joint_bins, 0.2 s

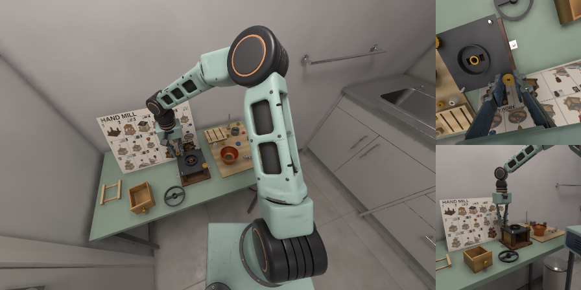R joints -8 44 46 98 -37 55 -130, 423 333 121, 0 0 -100, -30 95 0, 22. Torso joints 378. Base. Camera -4 135 690, 64 0 -77, 0 -100 0

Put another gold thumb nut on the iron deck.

116 121 109 128 144 122 203 0 128 128 128 128
